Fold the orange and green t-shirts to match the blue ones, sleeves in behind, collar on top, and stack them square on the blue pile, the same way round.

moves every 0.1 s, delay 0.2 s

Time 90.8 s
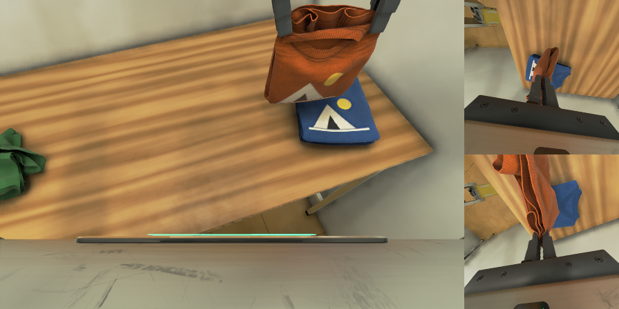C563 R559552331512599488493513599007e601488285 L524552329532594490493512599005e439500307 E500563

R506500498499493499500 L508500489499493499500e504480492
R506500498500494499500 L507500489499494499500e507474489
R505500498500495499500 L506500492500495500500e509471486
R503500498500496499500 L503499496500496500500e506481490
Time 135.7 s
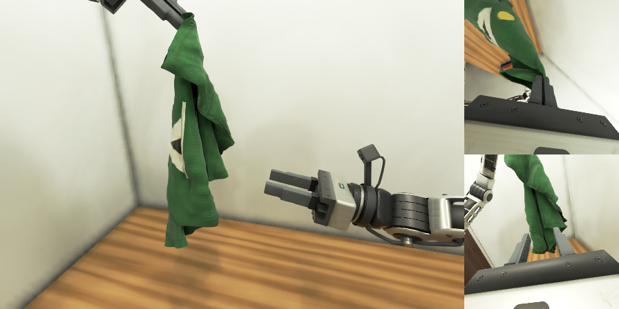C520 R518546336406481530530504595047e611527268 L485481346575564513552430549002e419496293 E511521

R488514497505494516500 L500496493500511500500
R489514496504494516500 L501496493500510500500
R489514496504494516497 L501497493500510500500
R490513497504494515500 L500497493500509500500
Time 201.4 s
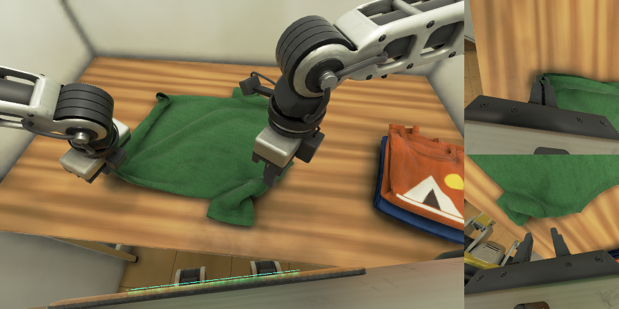C557 R522587295499600492561507579037e593517306 L433604307462592512537504593003e395517283 E494557

hold
L500500500
hold
hold
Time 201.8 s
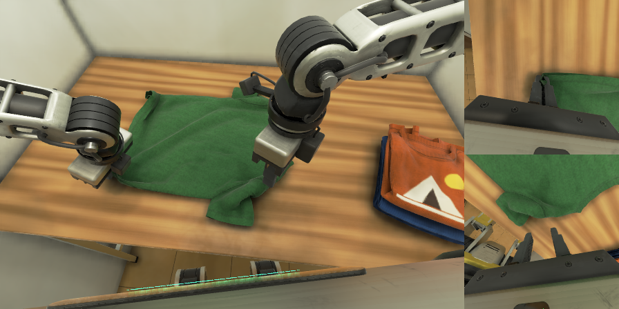C557 R522587295499600492561507579037e593517305 L432608306461591511534503594003e395520283 E494557

hold
R500500499500499500500
R498500497500497500500
R496501495501494500500
R494502493502492500500
R494503491502492500500
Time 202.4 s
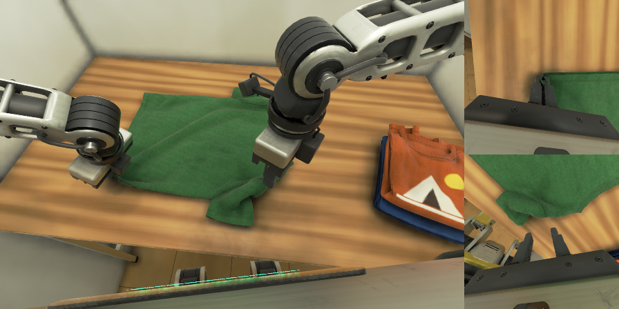C557 R521587294499600492558507581037e591517306 L432608306461591511534503594003e394520283 E494557

R494504490502491500500
R493506490503489500500
R492508489503488500500e483499507
R492509489503488500500
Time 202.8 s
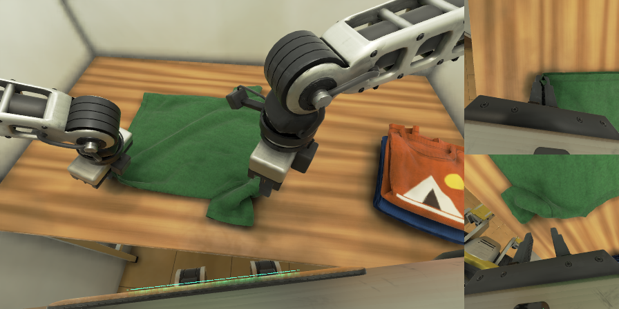C557 R519589290500600495546504588037e586517309 L432608306461591511534503594003e394520283 E494557

R493511489503488500500
R493513489503488500500
R493514490503488500500
R493514491503488500500
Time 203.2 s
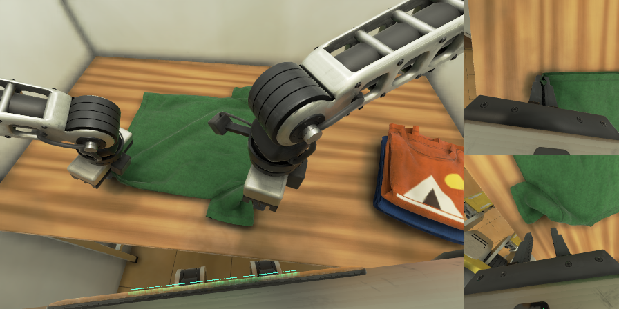C557 R515593285501600500530500596037e578518312 L432608306461591511534503594003e395520283 E494557

R493517490503488500500
R493520491502489500500
R494523492502490500500
R496525495502492500500
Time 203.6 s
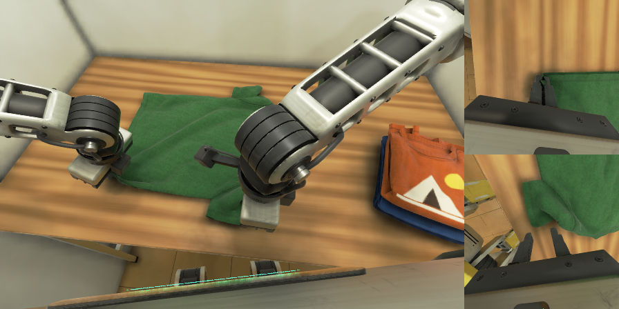C557 R512600281501600505512495599037e570523314 L432608306461591511534503594003e395520283 E494557

R498523497501495500500
R499519499
R500511500
R500504501500500500494
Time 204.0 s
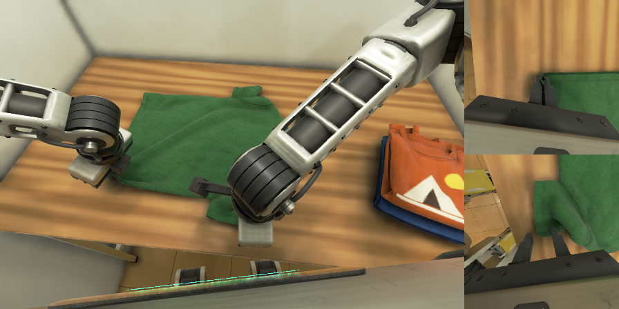C557 R511610279500600507502493600037e565530315 L432608306461591511534503594003e394520283 E494557

R500502502
R501502504501500500490
R501502505501501500500
R501501505500501500495
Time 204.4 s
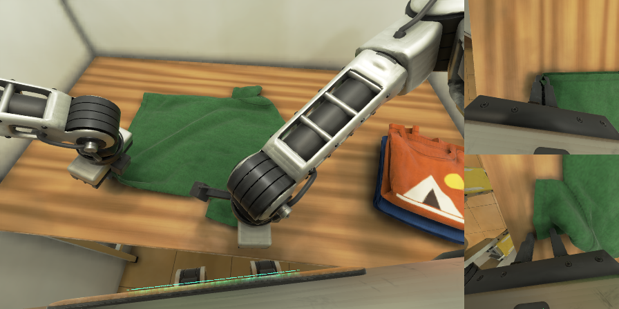C557 R511612279500600507501493600027e566531315 L432608306461591511534503594003e394520283 E494557

R501502506
R500502504500500500493e500497500
R500501504
R501502503500500499496
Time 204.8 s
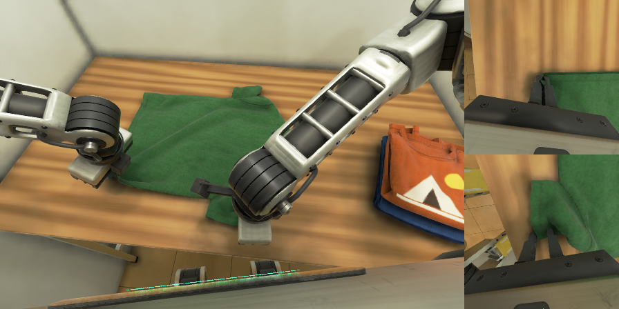C557 R511612281500600507502493600016e567530315 L432608306461591511534503594003e394520283 E494557

R501502504
R501502504500500500495
R501502504
R501502502500501499503
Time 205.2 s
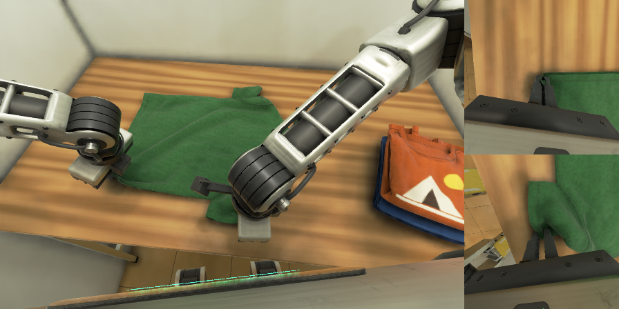C557 R511612282500600507501493600005e567529315 L432608306461591511534503594003e395520283 E494557

R500502502500501499495
hold
hold
hold
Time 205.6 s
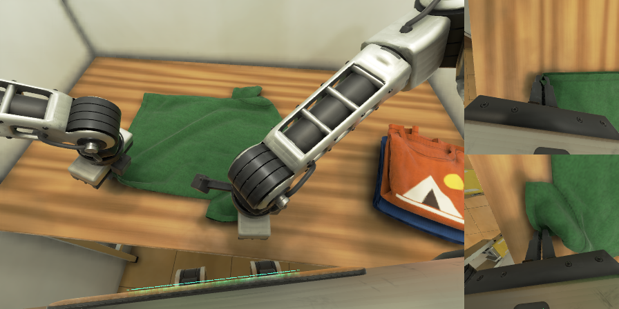C557 R511612283500600507502493600003e567529315 L432608306461591511534503594003e395520283 E494557

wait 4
R500495498498501500500 L500499500
R500487496496502500500 L500498501e498504498
R499481496494503500500 L501496501e497507497
R499478497494504500500 L501496500e497507497
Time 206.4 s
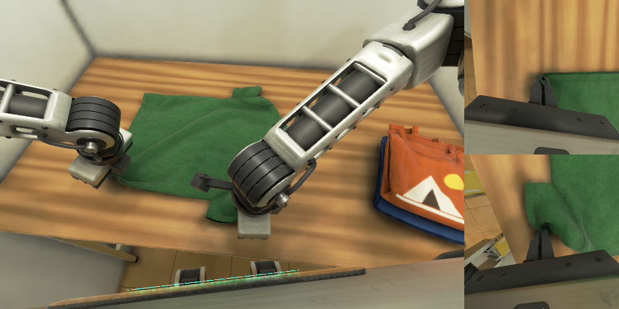C557 R511609282500600505503495600003e568528314 L432607306461591511534503594003e394521282 E494557

R499476499495504500500 L501495500e497506497
R499475501496503500500 L501495501e498503498
R498474505499503500500 L501493502501499500500e498501498
R498473511503502500500 L501492504e499504498
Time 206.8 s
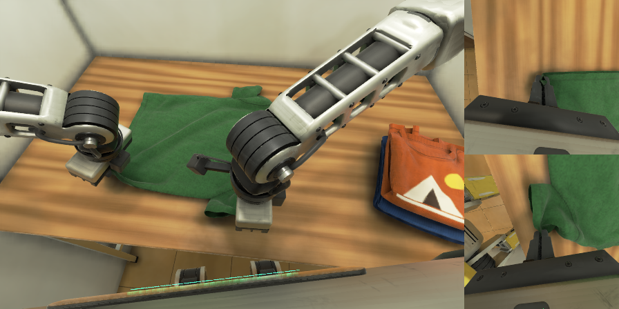C557 R510599281500600497508503600003e572522314 L433605307461591511534503594003e393523281 E494557

R498473516505502500500 L500492506501499500500
R499475520506502499500 L500493508501499500500
R500480524506501499500e505481496 L501494509502499499500
R501484527505500499500 L502495510502499499500
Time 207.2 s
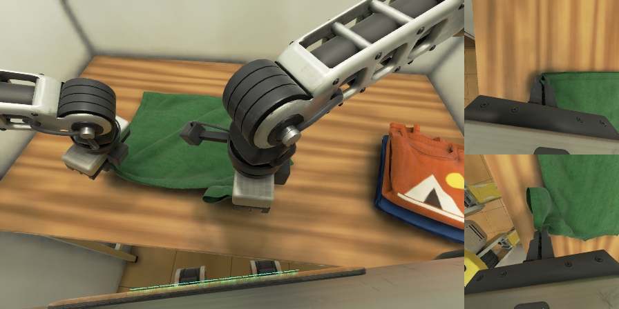C557 R509586288500600503511497599003e574513312 L433601309461591512533502595003e392522280 E494557

R501487531504499500500 L502496511502499498500
R502490534505498500500 L502498512502499498500
R502494535505498499500 L501498512503498498500
R502497535504498499500 L501499511503498498500
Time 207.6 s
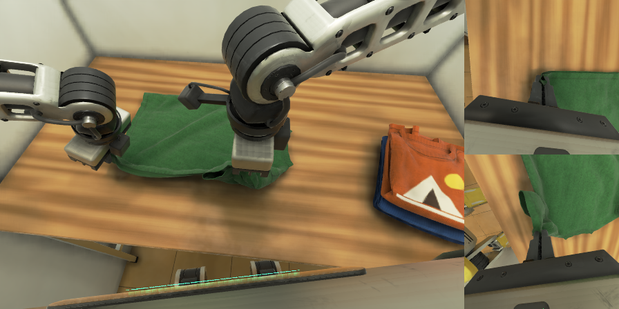C557 R510581301501599510510490599003e578509310 L434600314463592514531498595003e392522281 E494557

R503503535503499500500 L501501511503499499500
R504509533502499500500 L501503511503499499500
R503514531502498499500 L501505510503499498500
R502516529502498499500e499507502 L501506509503499498500
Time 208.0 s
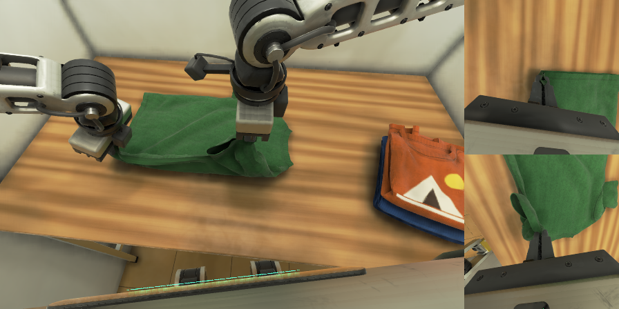C557 R511582316501599515507485599003e581511310 L434600319465592517529494595003e393522281 E494557

R502517525502498500500e497508502 L500505508503499499500
R502518521e499509502 L501505506502499499500
R502519518501499500500 L501505505502499499500
R501520515501498500500 L500506505502499499500
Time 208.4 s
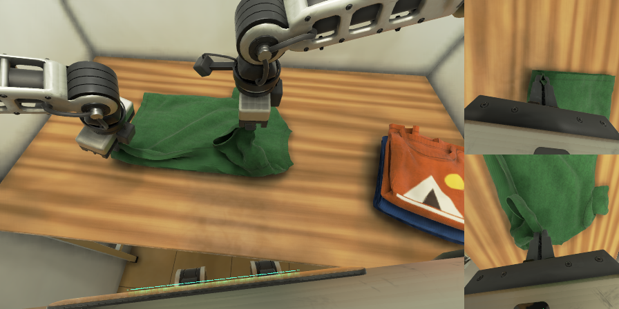C557 R512590327502599517505483598003e580515311 L435603322466592520528489596003e393524282 E494557

R501521512 L500506504502499499500
R500521510500499500500 L501506503502499499500
R500519509500499500500 L500505503501499499500
R501517507 L500504502501499499500
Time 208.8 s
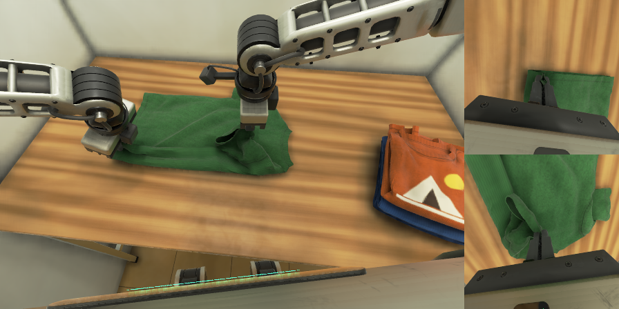C557 R513599333502599517503483598003e579520312 L435605324467592522526486596003e394526282 E494557

R501510503 L500502501
L500501500
hold
hold
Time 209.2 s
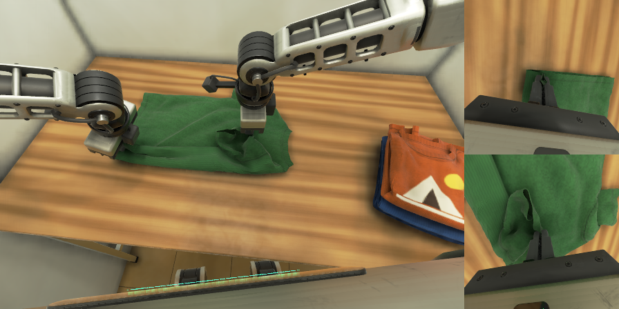C557 R513603334501598517502483598003e578523312 L435607324468592523525485596003e394526282 E494557

R500502502 L500501500500499499500
R500505503499500500500 L500502501
R500507503498499500500 L500503501499498498500
R500508503498500500500 L500504501
R500507503 L499504501500499498500
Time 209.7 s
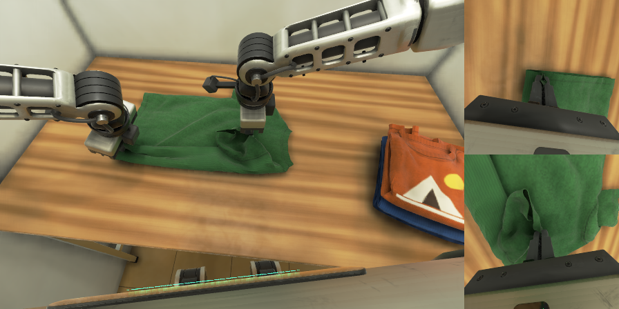C557 R513605335501599516502484599003e578524312 L435607325469593522523485596003e394527282 E494557

R500505503499500500514 L500503501500499499514
R501503505 L500501503500499499500
R501500507499500500523 L501499506500499499518
R501499509 L501498507500500500500
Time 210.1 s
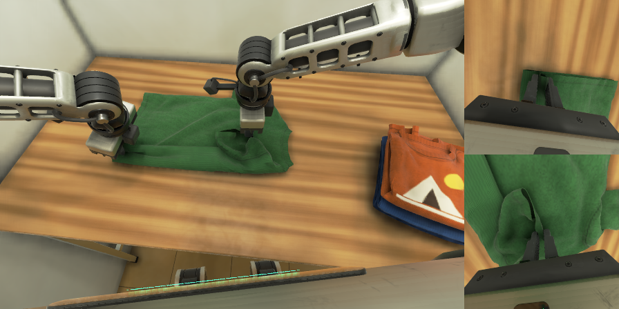C557 R513608337501599514502486599017e577526313 L435609325471593521522485597017e393528282 E494557

R500498509 L501498507
R500498507 L500498506
R501497507 L500497505
R501494508 L500494507
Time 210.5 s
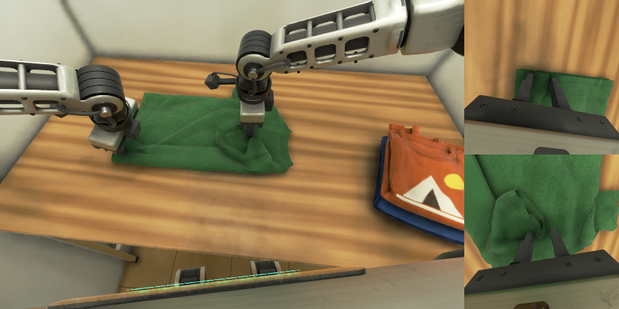C557 R513607341501599513502487599034e576526313 L435608328470593521522486597034e394527283 E494557

R501490511 L500490509
R501485511 L501485509
R501481511 L502481508e503488502
R501478509e501487499 L501478507
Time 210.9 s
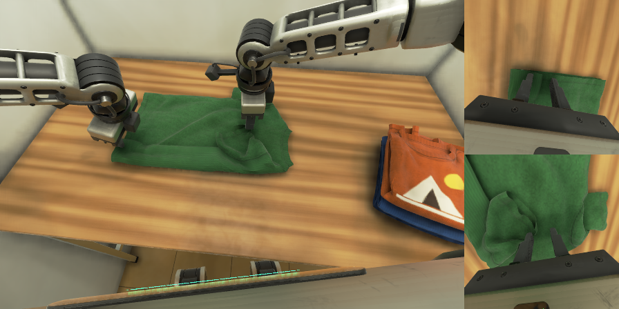C557 R514603345502599513502487599034e576524313 L435604332471593521522486597034e395526283 E494557

R501479506 L500479505
R500486504 L500486503
hold
hold
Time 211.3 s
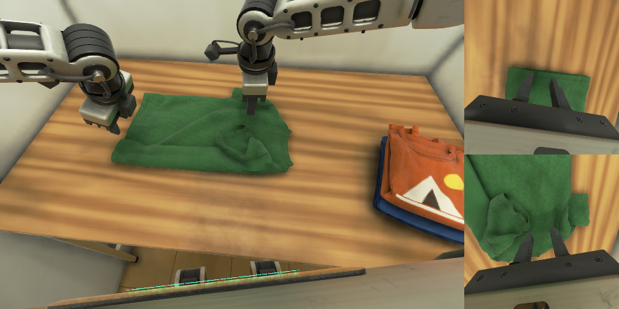C557 R514595348501599514502486599034e577520312 L435596334471593521522485596034e396520284 E494557

hold
R502499504501503502500 L500500505500497497500
R504500508501507504500 L501500511500494494500
R506500511501510506500 L501500515500493491500
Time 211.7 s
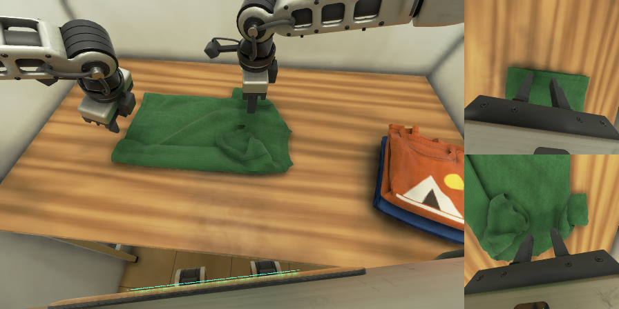C557 R514594348501599514504486599034e577520312 L436595335472594520520485597034e396521284 E494557

R506500513501511506500 L502500517500492490500
R507499514501512507500 L502500519499491489500
R507500515501513508500 L503501520499490488500
R509500517501515508500 L502501522500489487500
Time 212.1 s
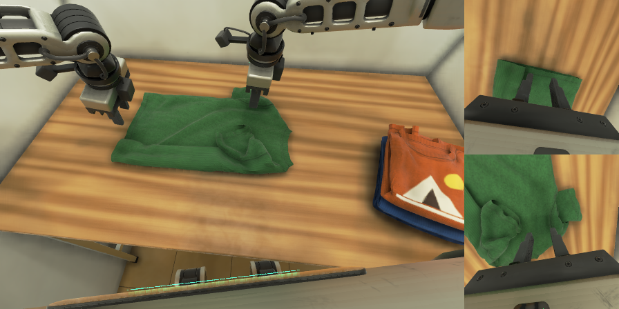C557 R517594354494599516521486597034e581522311 L436595342483597517506484599034e396523284 E494557

R508499517502515508500 L502500523500488487500
R508499518502516508500 L502500523500488487500
R509500518502516508500 L503500523500488487500
R509499518502515509500 L502500523500489486500
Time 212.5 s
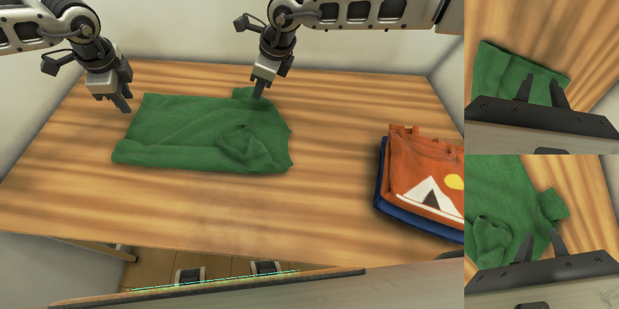C557 R520594361486597520544488589034e586524310 L437596352500599514485486598034e397526286 E494557

R508499517502515509500 L502500523500489487500
R508499516501515508500 L502500522500489488500
R508500516501514507500 L503500521499489488500
R507500515501513507500 L502500520500490488500
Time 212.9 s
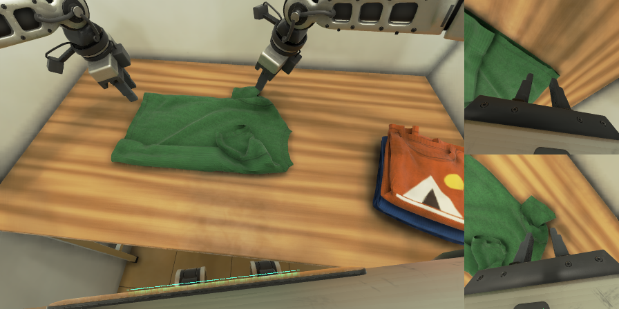C557 R524594369479594527564493576034e589526308 L438596362517597515467491594034e400530288 E494557

R507499514502512507500 L502501518500491490500
R506499511502510506500 L501500515500492492500
R504500509501508504500 L501500512500494493500
R502500505500505502500 L500500507500497495500
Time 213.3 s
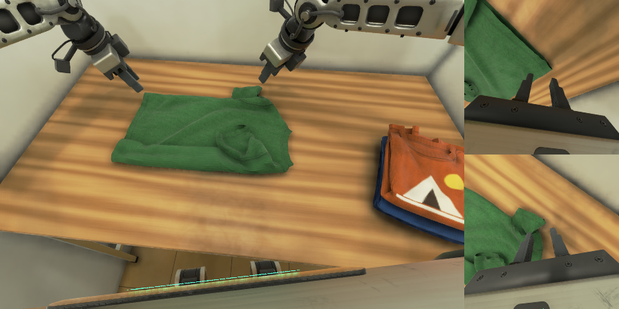C557 R527593374475591533577498563034e591527307 L439596369529594518453498588034e404534291 E494557

L500500503500499498500
hold
R500500500
R499500498
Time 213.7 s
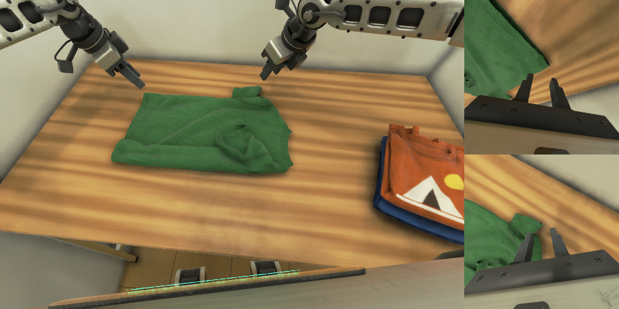C557 R528593376475591534580500560034e591528307 L439596371533593518450500587034e406535291 E494557

R496500487499503500500
R492500475498507499500
R488500466496509499500e501489499
R485500461495510498497
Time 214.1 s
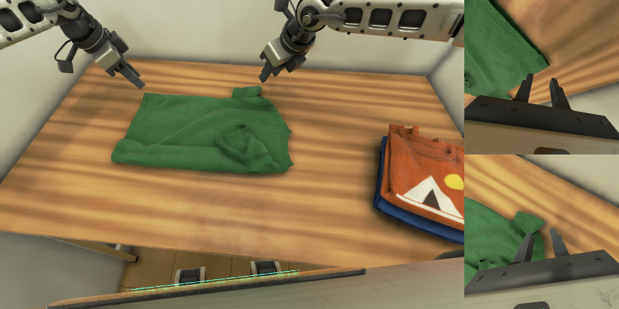C557 R526593370477591534583500556034e592527306 L439596371533593518450500587034e406535291 E494557

R484501457495512498500
R483502455495513498500
R483503454494514498500
R483503454494515498496
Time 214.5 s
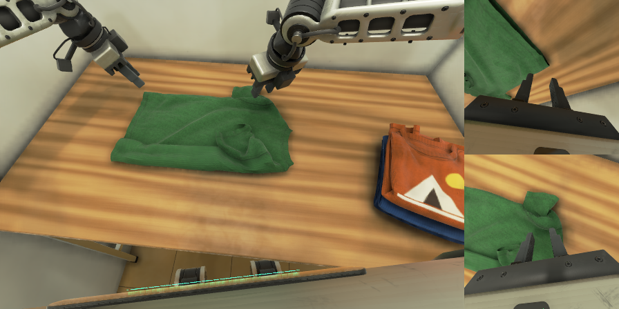C557 R519593352485594531591501541031e591522307 L439595371533593518450500587034e405534291 E494557

R483504455494515498500
R483505456494515498500
R484505459494514498500
R484507462495514498500e477501508
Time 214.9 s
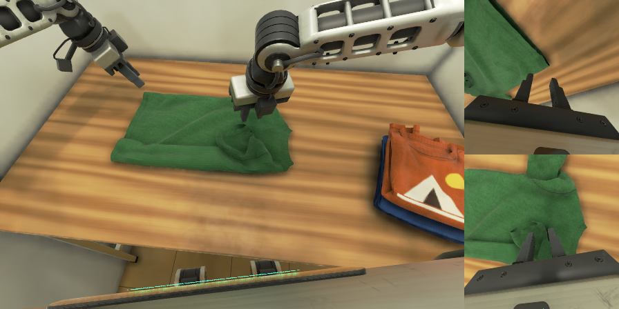C557 R512595333494597525598501520027e584522310 L439595371533593518450500587034e405534291 E494557

R485515465497513498500 Le500498500
R488522470499511498500
R493526484500507499500
R498525498500503500500
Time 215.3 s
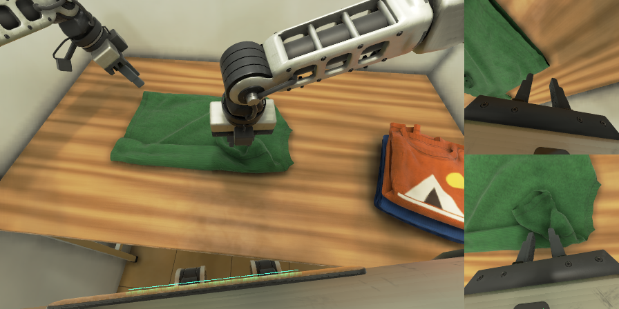C557 R506601318501598521600499501027e573525313 L439595371533593519450500587034e406534291 E494557

R501516508
R501506514
R501501519500500500497
R502500522499501500496
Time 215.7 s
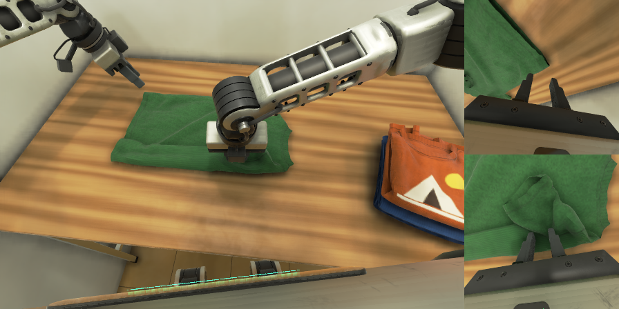C557 R505608320502598521600498499027e572530314 L439595371533593518450500587034e405534291 E494557

R503500524
R503500525500500500503
R503500525
R504500525
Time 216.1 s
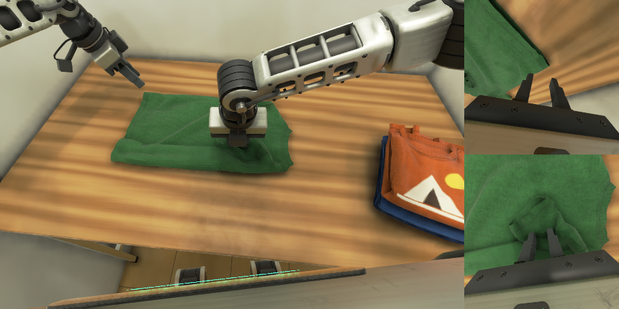C557 R506608330502598520600498498026e573530314 L439595371533593518450500587034e405534291 E494557

R504500525
R503500525
R503500525
R503499524
